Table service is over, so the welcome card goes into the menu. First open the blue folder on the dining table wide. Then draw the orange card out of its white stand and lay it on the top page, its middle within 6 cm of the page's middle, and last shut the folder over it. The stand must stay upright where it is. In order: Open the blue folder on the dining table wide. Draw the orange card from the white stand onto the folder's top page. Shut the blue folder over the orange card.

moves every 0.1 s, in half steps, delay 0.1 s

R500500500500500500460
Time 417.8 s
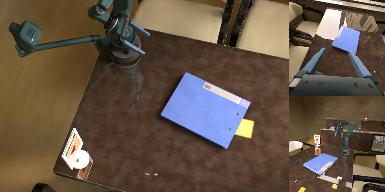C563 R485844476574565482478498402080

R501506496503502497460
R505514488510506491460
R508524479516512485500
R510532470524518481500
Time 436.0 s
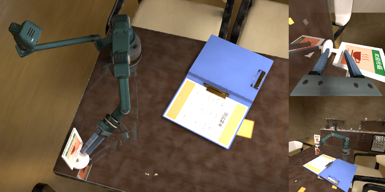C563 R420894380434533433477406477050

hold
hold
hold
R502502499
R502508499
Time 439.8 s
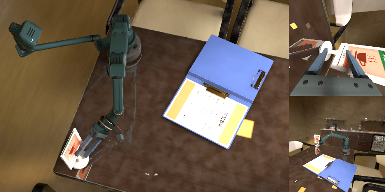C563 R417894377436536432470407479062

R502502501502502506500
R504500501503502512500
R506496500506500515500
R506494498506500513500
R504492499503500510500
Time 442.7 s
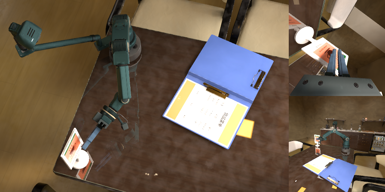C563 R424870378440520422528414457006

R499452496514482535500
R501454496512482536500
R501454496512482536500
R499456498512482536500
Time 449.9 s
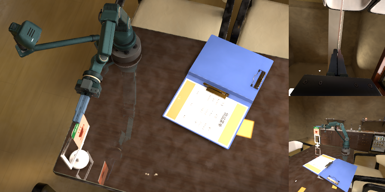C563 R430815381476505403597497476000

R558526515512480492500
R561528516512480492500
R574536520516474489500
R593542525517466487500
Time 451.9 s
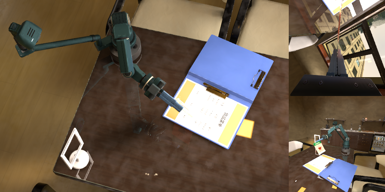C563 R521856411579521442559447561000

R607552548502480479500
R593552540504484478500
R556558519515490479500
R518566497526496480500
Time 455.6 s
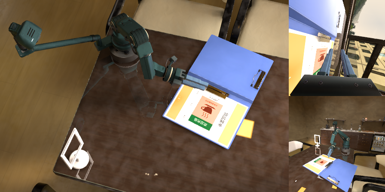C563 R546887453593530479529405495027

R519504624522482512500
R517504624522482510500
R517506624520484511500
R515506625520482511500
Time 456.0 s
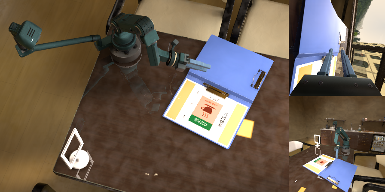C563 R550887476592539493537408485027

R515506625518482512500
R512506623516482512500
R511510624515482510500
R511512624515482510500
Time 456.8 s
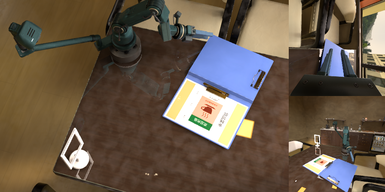C563 R554891518585549518552418478027

R505544532502496501500
R504536513
R501522504
hold
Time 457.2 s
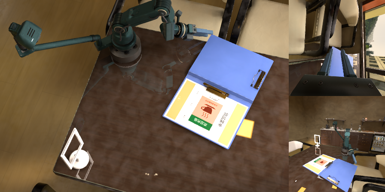C563 R555899526583551522555419478027

hold
hold
R501510502
R504520505502500499500
R511524509
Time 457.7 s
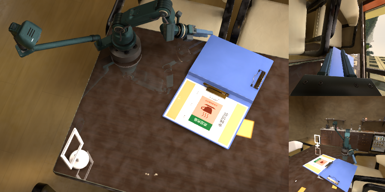C563 R555900526583550522555419478027

R519522509
R525516507
R527514507
R523512506
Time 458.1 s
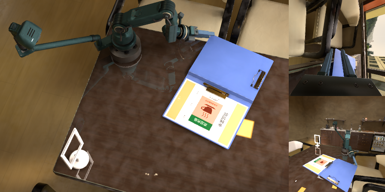C563 R558905528584550523554419477027

R516508506
R509504502
R504502501
hold
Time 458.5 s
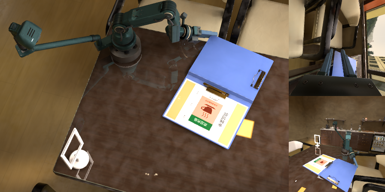C563 R562906529584550523554419477027

hold
hold
R501486498503500497500
R503470497506502492500
R503450495512504484500
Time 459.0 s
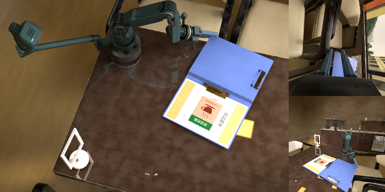C563 R562906529584550523554419477027

R501436496517506480500
R497422490524508476500
R494412485530508473500
R490408478533510472500
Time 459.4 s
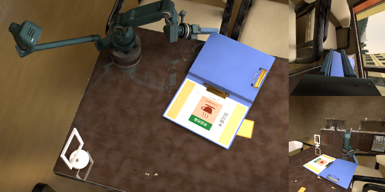C563 R562895528589538524544417467027

R485406471536510473500
R482410466537510475500
R480414460539508476500
R477418455540508478500
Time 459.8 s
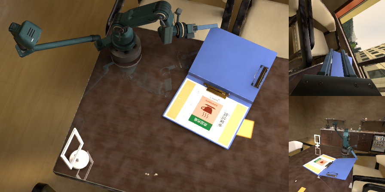C563 R559878523595517525528420446027

R473422449540508478500
R471426444540508480500
R468432438540508480500
R466438433541508482500
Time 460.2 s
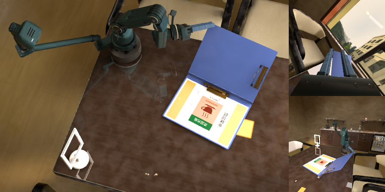C563 R555865515597501522517432429027

R464444431539508483500
R468454438535506484500
R472466448530506487500
R481478462521504492500
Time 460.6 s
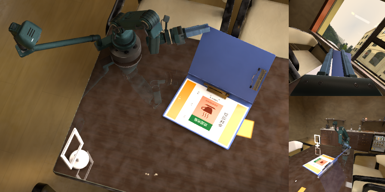C563 R548853502597484515506452412027

R486486473513504494500
R492494486507502496500
R496498493
R499500498
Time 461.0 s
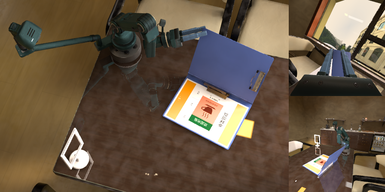C563 R545850496597478511502462408027

hold
hold
R491492484505502503500
R479486464511502503500
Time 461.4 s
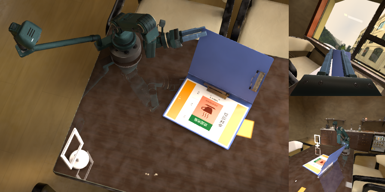C563 R545850496597478511502462407027

R466482439523506506500
R457484423532510510500
R454490418537514512500
R453498422539514512500
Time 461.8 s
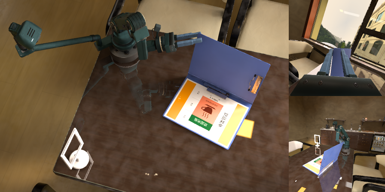C563 R539847485598481504499477403027

R453508430539516512500
R455514438541516511500
R458516441540518509500
R462516440537520506500
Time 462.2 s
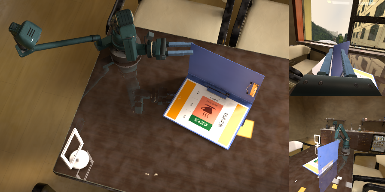C563 R531848474599489493492497400027

R465516442537522504500
R467516443537524504500
R468518445538524502500
R470522446538522502500
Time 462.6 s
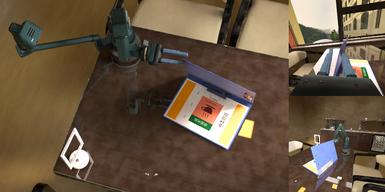C563 R525851463597496478479521404027

R471526450537522500500
R474528451537524498500
R474530451537524498500
R476534453537522498500
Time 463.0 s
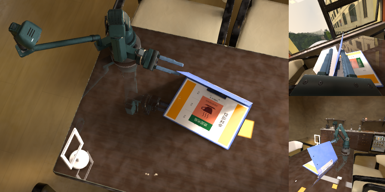C563 R519856453592503462465545418027

R477538455537522498500
R477542457539522497500
R478544459539522497500
R480548458536522496500
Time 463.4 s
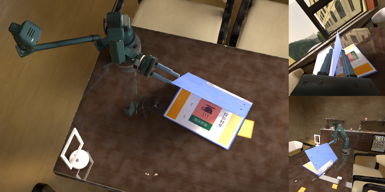C563 R515863444587512452456563436027

R480550460536524496500
R481554462536524496500
R482556466536522496500
R482558468536522496500
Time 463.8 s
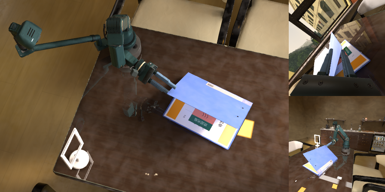C563 R511873437580522444450577460027

R485550475532518497500
R488542481524516497500
R492536486520512498500
R492536488520512498500
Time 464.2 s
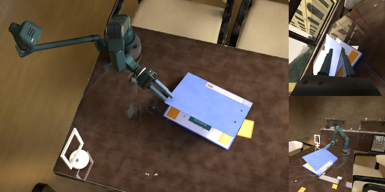C563 R508882432574531440449583480027

R491536490520512498500
R491538490520512498500
R491538492520514498500
R491538492522514498500
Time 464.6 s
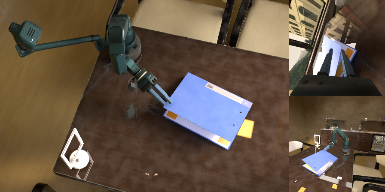C563 R507888430570538439449586495027

R492538494524514495500
R495538495522514496500
R495532497518510497500
R494526500514508498500
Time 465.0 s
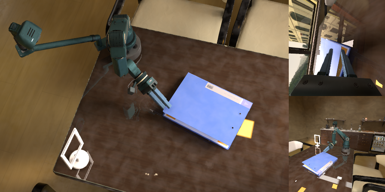C563 R506895429565545439451586512027

R494520502510506499500
R494518502508506500500
R497516503509504502500
R497514503
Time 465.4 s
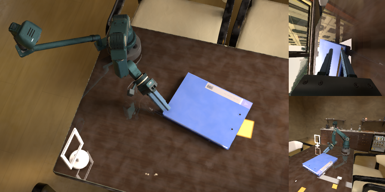C563 R505899429563549440452586519027

R495508504506502500500
R492504502504504499500
R491502505504504499500
R489502505504504501500
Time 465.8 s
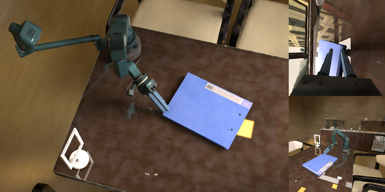C563 R504900430562551441453585523026

R484502509508506500500
R480502510508508500500
R484502509506506500500
hold
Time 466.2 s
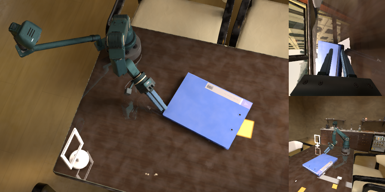C563 R501901431560553440454584528026

hold
hold
R491488505498498507500
R483474507494496514500
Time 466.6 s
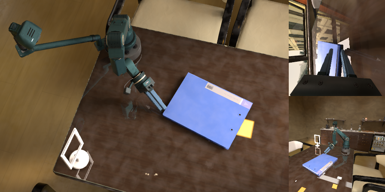C563 R500901432560553440454584529026

R476458509488494522500
R472450512484492530500
R471446515482492532500
R472444512483492534500
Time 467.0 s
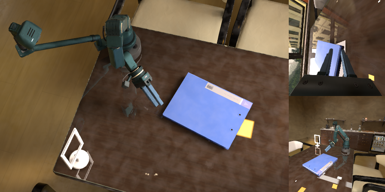C563 R497894433555557439443579522027

R474446510483492534500
R474446510483490534500
R474446510481490535500
R476448509482492532500
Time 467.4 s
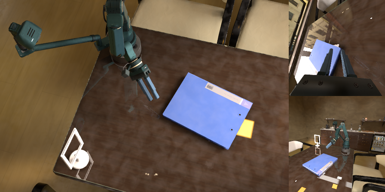C563 R491883436545561434425565509027

R479456508485492527500
R483466505489494520500
R490480503493496512500
hold
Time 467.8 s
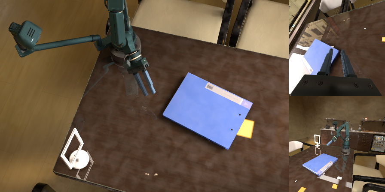C563 R487876437538561431415552500027

hold
R500500500
hold
R500500500500500500540
R500500500500500500540
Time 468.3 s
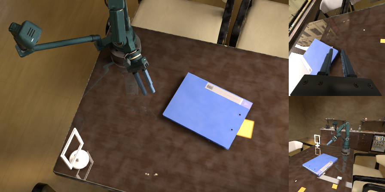C563 R487875437537561430414551499027

R500500500500500500539
hold
hold
hold
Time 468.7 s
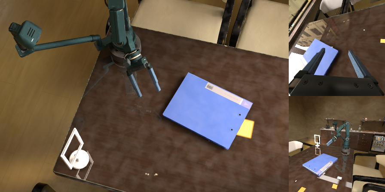C563 R487875437537561430414551499080

hold
hold
hold
hold
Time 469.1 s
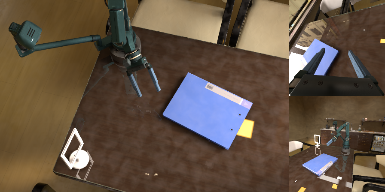C563 R487875437537561430414551499080

hold
hold
hold
hold
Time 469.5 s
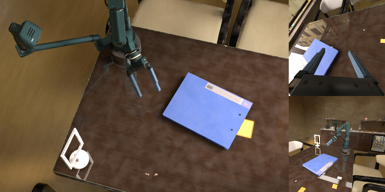C563 R487875437537561430414551499080

done
